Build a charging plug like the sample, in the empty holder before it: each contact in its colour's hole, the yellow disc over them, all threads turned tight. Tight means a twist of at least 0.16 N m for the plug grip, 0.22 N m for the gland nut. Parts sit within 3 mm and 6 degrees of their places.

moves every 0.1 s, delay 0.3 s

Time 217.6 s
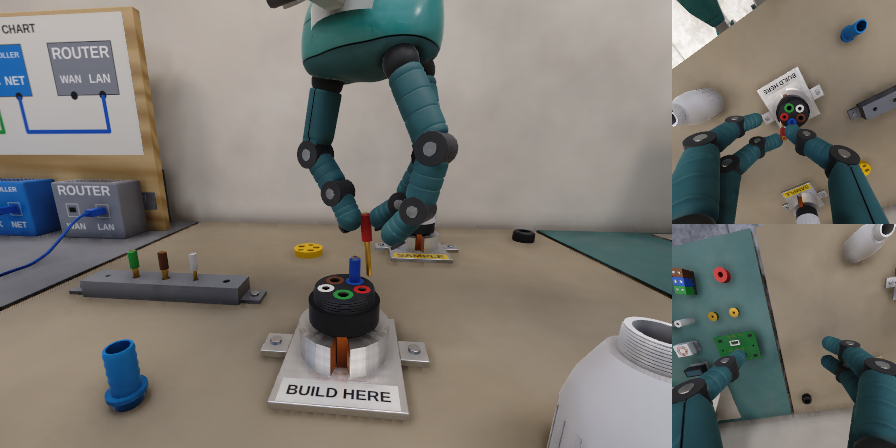C514 R587488301500600500403500523083t500449645i512549647m488550647e631448243 L508510294500600500421500561012t500510645i512469646m488492644e433457298 E506514

L500504500
L500504500
L500503500
L500502500
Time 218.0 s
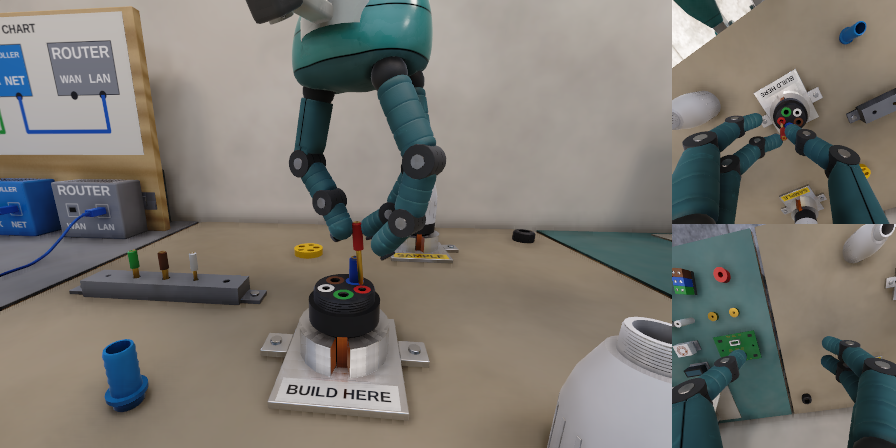C514 R587488301500600500403500523083t500449645i512549647m488550647e631448243 L507512294500600500421500561012t500510645i512469646m488492644e432458298 E506514

L501502500
L501502500
L500503500
L501504500
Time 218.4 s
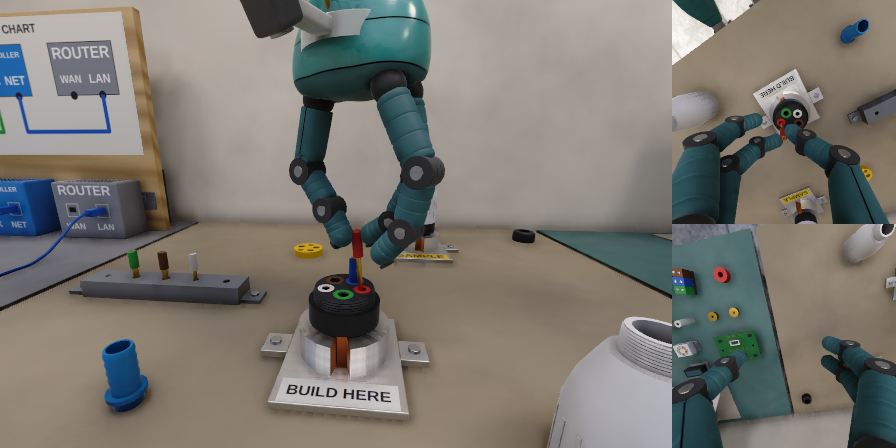C514 R587488301500600500403500523083t500449645i512549647m488550647e631448243 L507513294500600500421500561012t500510645i512469646m488492644e432459298 E506514

L501505500
L502505501
L502506501
L501506500
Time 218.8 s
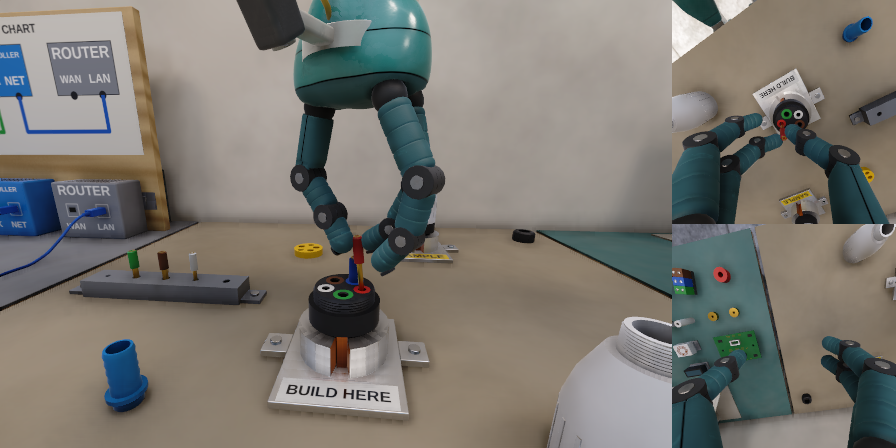C514 R587488301500600500403500523083t500449645i512549647m488550647e631448243 L508515294500600500421500561012t500510645i512469646m488492644e432460298 E506514

L500506500
L500505500
L501505500
L501506500
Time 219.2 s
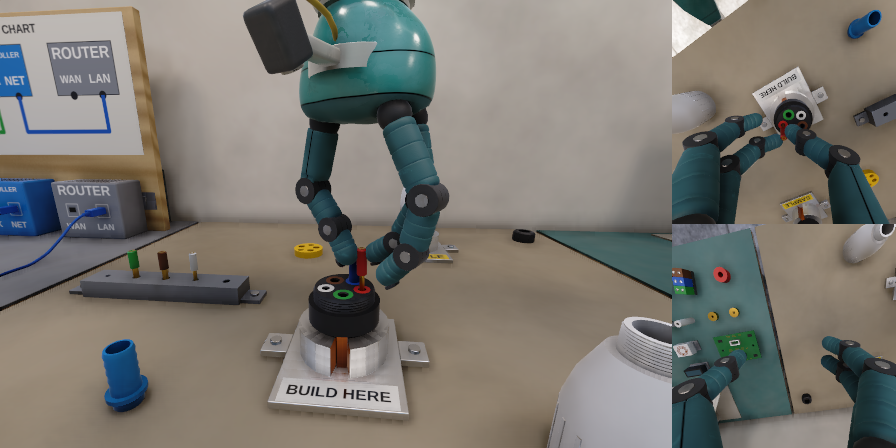C514 R587488301500600500403500523083t500449645i512549647m488550647e631448243 L508517294500600500421500561012t500510645i512469646m488492644e433461299 E506514

L500505500
hold
hold
Lt500502499m500498499
